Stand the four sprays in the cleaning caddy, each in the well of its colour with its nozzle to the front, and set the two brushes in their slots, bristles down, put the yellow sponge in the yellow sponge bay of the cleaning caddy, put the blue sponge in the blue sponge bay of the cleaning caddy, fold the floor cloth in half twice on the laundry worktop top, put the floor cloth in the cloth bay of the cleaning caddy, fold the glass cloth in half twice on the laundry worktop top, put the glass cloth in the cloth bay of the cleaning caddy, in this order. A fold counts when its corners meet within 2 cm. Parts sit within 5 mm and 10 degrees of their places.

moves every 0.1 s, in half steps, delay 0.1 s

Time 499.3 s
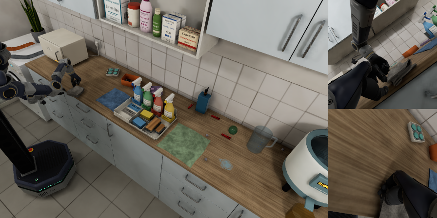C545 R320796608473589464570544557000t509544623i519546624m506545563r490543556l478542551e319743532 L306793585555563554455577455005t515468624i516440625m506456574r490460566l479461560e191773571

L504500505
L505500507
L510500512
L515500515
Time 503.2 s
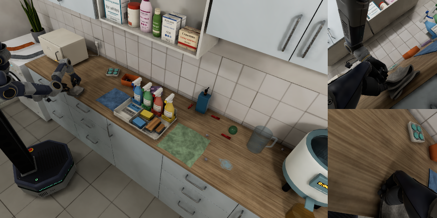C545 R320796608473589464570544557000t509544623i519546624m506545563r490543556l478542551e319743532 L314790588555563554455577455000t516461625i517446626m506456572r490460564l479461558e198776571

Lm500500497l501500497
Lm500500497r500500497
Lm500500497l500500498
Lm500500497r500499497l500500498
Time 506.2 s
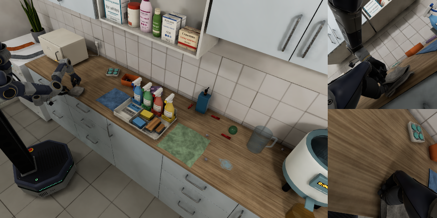C545 R320796608473589464570544557000t509544623i519545624m506545563r490543556l478542551e319743532 L315791582549563560460577451001t515465624i516442625m507455571r490459561l479461557e208779572

Lt500502500i500498500m500501502r500500502
Lr500500502
L500498500i500501500r500500502
L502496501i500501500r500500502
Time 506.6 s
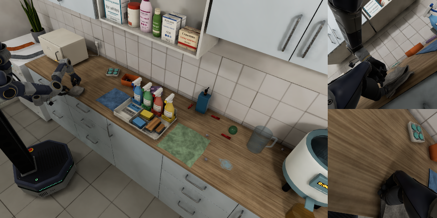C545 R320796608473589464570544557000t509544623i519545624m506545563r490543556l478542551e319743532 L315791582549563560460577451005t515468624i516438625m507456574r490459564l479461559e208779572

L502494501t500499500
L501494503
L501494503r500501501
hold
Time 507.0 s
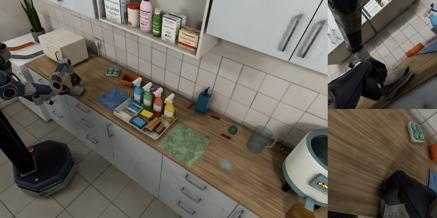C545 R320796608473589464570544557000t509544623i519545624m506545563r490543556l478542551e319743532 L316790583548563560460577451004t515467624i516439625m507456574r490459565l479461559e208779572

L497496496
L494498490
L489500483
L484500478
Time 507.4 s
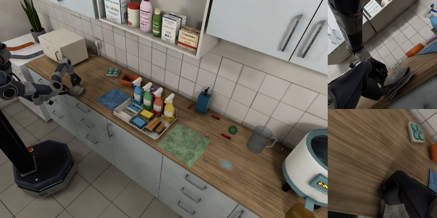C545 R320796608473589464570544557000t509544623i519545624m506545563r490543556l478542551e319743532 L315790582548563560460577451004t515467624i516439625m507456574r490460566l479461559e208779572

L481500476500502500500
L475502475500506500500
L471506478500510500500
L469506486500512500500
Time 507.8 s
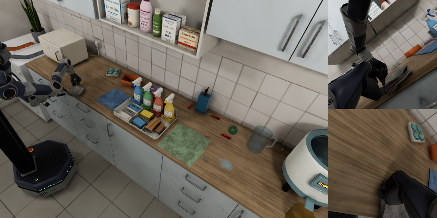C545 R320796608473589464570544557000t509544623i519545624m506545563r490543556l478542551e319743532 L310790577550563559458577452004t515467624i516439625m507456574r490460566l479461559e205778573

L476504494500510500500
hold
L496500498
L499500497
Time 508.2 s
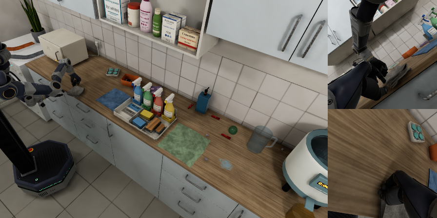C545 R320796608473589464570544557000t509544623i519545624m506545563r490543556l478542551e319743532 L307791576554563556456577454004t515467624i516439625m507456574r490460566l479461559e198776573

hold
R498496499 L492496503t500509500i500491500
R495488502 L479490509t500513500i500488500e471488494
R495476502 L465480520i499489500
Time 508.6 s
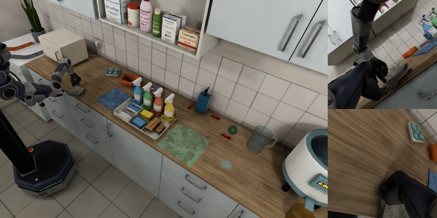C545 R320796608473589464570544557000t509544623i519545624m506545563r490543556l478542551e319743532 L306791576553563556456577454006t515468624i516438625m507456574r490460566l479461559e197776573

R496466498 L450470535496500503500
R504462488504500500500 L450462548489504508500
R512460477510500498500 L460458563481508515500
R519470465514498498500 L473458565478510520500
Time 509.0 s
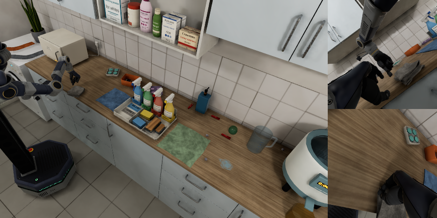C545 R320788607473590467570542558000t509544623i519546624m506545563r490543556l478542551e321742531 L296784586551569550451572451023t515480624i515427625m507456574r490460566l479461559e183769573

R520486457519496499500i500492497 L484462557478510520500e466474466
R520494454521496499500t506501499i499500500m500501499r500501499l500501499 L489466551480508517500e487490460
R519498456518496500500t506500500i500501500m500500501r500500501l501500501 L489466551481506515500
R518498462516496499500t506497501i501505502m500499505r500499504l501499504e514530439 L488468548481506515500
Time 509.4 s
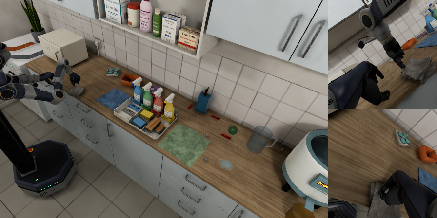C545 R325785599475595479569532565000t508543623i518546624m506545562r490543556l478542550e327750518 L292777599543583534438555444023t515480624i515427625m507456574r490460566l479461559e175762567

R516500465516498499500t506501500i501504501m500498507r500498506l501498506e510528442 L489472546481508515500
R513506471513498500500t505501500m500499507r500498506 L489476542481508515500
R508516480509498500500m500500505l500499503 L491476534484508514500
R502522488t504502500m500500503r500499502l500499502 L495482522488506510500
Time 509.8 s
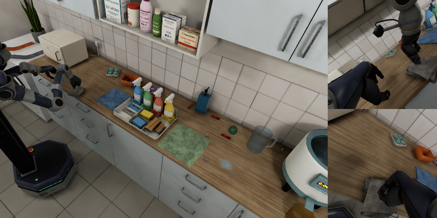C545 R328787592476596490568524570000t509541623i519547624m506544570r490541562l479540556e328757506 L289771609535592520430540441023t515480624i515427625m507456574r490460566l479461559e182768568

R498524495t504502500r500500501
R499524497 L498498499
R498522499t504501500i500504501
R500514500t505504499i501499499
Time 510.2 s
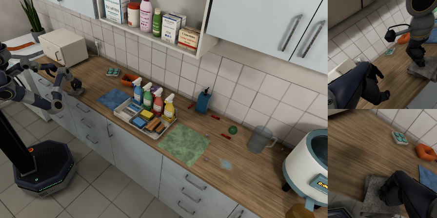C545 R329792592476597490567524570000t509541623i519546624m506544572r490541564l478539558e326760503 L289769610533593516428535441023t515480624i515427625m507456574r490460566l479461559e189772568

R503506504t505508498i501494498m500500498r500500499l501501499 L499500497
R508502511t506513496i501490495m500500497r500500497l501501498
R511500517t506514496i500491496m500500497
R514500521m500500497r500500497l500500498
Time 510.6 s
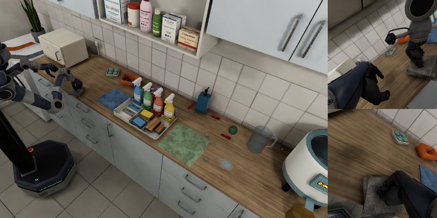C545 R330793593476597490567524570000t511545623i523542622m506544569r490541562l479540556e326760504 L289769610533593516428535441023t515480624i515427625m507456574r490460566l479461559e189772569

R516500522i497496498m500500497r500500497l500500498
R515500519i496495497m500500497l500500498
R509500514m500500497r500501497l500501498
R507492508t506508498i499493497m500500497l500501498
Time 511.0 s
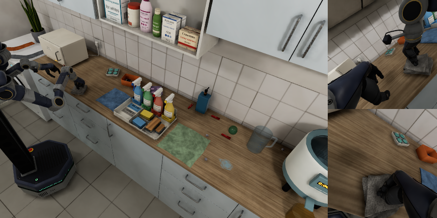C545 R333793598476596490567524570000t509547622i519542622m506544566r490541559l479540554e327757508 L289769610533593516428535441023t515480624i515427625m507456574r490460566l479461559e189772569

R504480502m500501498l500501498
R502464496m500501498r499501498
R507444495l500501499
R509448496r500501499
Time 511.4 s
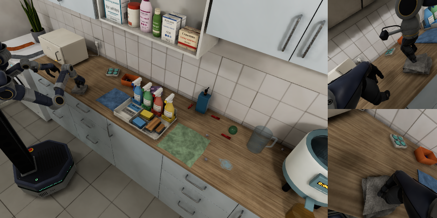C545 R334788599476597490567524570000t508547622i518541622m506545563r490542556l478541552e328755509 L289769610533593516428535441023t515480624i515427625m507456574r490460566l479461559e189772568

R504474497r500501499e511484501
Rr500501500
Rt507495502i498510503m500499504r500499504l501498503
Rm500499507r500498506l501498505
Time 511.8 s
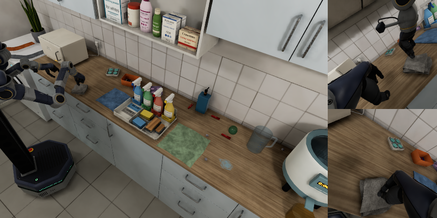C545 R335783599476597490567524570000t508547622i518541622m506545563r490543556l478542551e330752510 L289769610533593516428535441023t515480624i515427625m507456574r490460566l479461559e189771568

Ri499509503m500499508r500498507l501498506
Rt507500501i500503502m500500505r500499504l500499503
R499500497504490497500t506497501i500506503
R496502498507476495500t505489502i499514504m500500502r500500502l500500501
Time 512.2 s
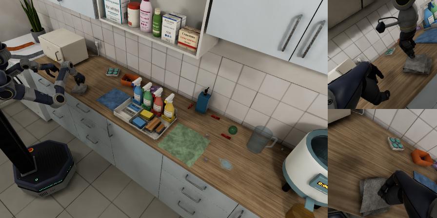C545 R335783599476597490567523571000t508547622i518544623m506544571r490540563l479539557e330752510 L289769610533593516428535441023t515480624i515427625m507456574r490460566l479461559e189772568

R496504500513462493500t504481502i498523504m500500503l500500502
R495506502516452490500t504480502i500522503r500500502
R495506502519446490500t504486501i499516500r500500502
R493508501519444490500t502495500i499507498l501500501
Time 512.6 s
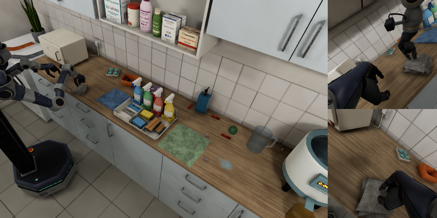C545 R335784599485599494543512590008t512530624i518563628m506544574r490540565l478539559e330754505 L289769610533593516428535441023t515480624i515427625m507456574r490460566l479461559e189772568

R496510500516452490500i498503498
R496516498513464493500t501500500
R498522499507480495500i499500500e500506487
R498526499504492497500
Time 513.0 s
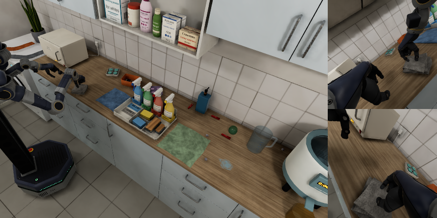C545 R334787600493600501512500599013t514527624i516567625m506544574r490540566l479539559e330757499 L289769610533593516428535441023t515480624i515427625m507456574r490460566l479461559e189772568

R499526497t501500501i499499500
R499526497
R497516496500504500500
R493506492500508500500t501500500
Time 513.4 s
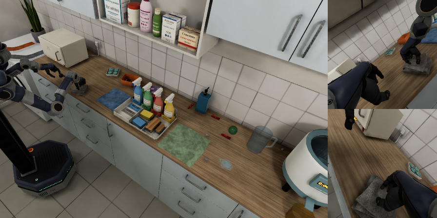C545 R335793600493600502510499599013t514527625i515566625m506544574r490540566l479539559e329759498 L289769610533593516428535441023t515480624i515427625m507456574r490460566l479461559e189772568

R490506485500516500500t501500500
R486506479497524501500
R482504475497528501500
R481504472498530499500t502498500
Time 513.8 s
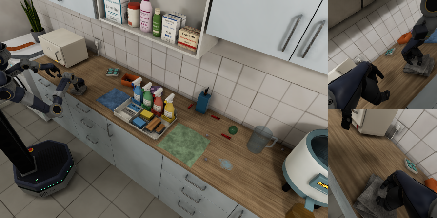C545 R333793597493600503524499597011t514529624i515567625m506544574r490540566l479539559e326762496 L289769610533593516428535441023t515480624i515427625m507456574r490460566l479461559e189772569

R481504472500530500500
R483504473499530502500t502497501
R482504475497530501500t501496501i500498500
R482504475498530499500
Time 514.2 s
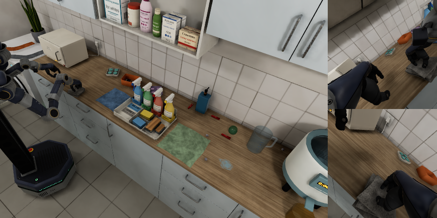C545 R329793592494600504545499589011t516529624i515567625m506544574r490540566l479539559e321767492 L289769610533593516428535441023t515480624i515427625m507456574r490460566l479461559e189772568

R484504478500524500500t500496501
R490502485499516502500t500496501e493506496
R494496490497510501500t500495501e504498502
R497486494
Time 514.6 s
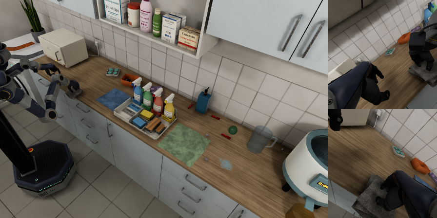C545 R327793589495600505558499582012t516528624i515566626m506544574r490540566l479539559e317770491 L289769610533593516428535441023t515480624i515427625m507456574r490460566l479461559e189772568

R496470498
R498456499
R499464497t500502500i500501500
R499484497
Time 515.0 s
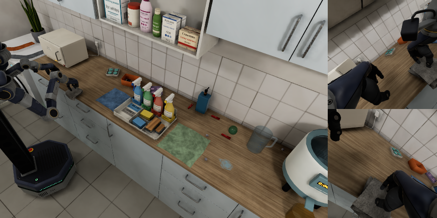C545 R327786589495600505559499581015t515524625i515565625m506544574r490540566l479539559e319768493 L289769610533593516428535441023t515480624i515427625m507456574r490460566l479461559e189772569

hold
hold
R495500493505500496500t500496500i500505500
R488500485510500489500t500487500i500514500
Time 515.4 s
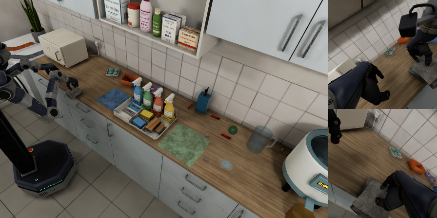C545 R327785588495600505559499581013t516526625i515566625m506544574r490540566l479539559e320768494 L289769610533593516428535441023t515480624i515427625m507456574r490460566l479461559e189772569

R480502474516500483500t500479499i500521500
R474502468521500477500t500479499i500521500
R472504467524502476500e409542437
R473506470523502478500e377540438
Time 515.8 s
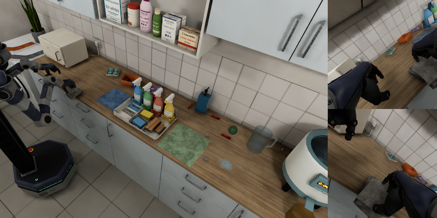C545 R323786583509598518557480579046t516505624i515589626m506544574r490540566l479539559e309774484 L289769610533593516428535441023t515480624i515427625m507456574r490460566l479461559e189772568

R478506477519500481500e333532458
R484504487517500484500e311512487
R489506492515500488500e317490506
R492510489513500489500e354476503
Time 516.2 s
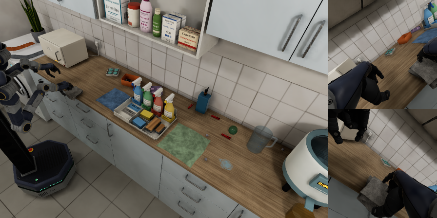C545 R319787580522592532554462575051t516501624i515592626m506544574r490540566l479539559e275781476 L289769610533593516428535441023t515480624i515427625m507456574r490460566l479461559e189772568

R493514487516502486500
R490524485523500483500
R491530486524500483500
R496528491521500486500
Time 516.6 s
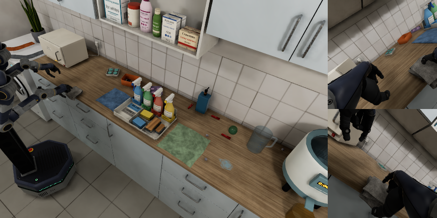C545 R318790578532584544549446568051t516501624i515592626m506544574r490540566l479539559e249774474 L289769610533593516428535441023t515480624i515427625m507456574r490460566l479461559e189772569

R499526497517500489500
R503526504514500491500
R506520510510500494500
R510510515
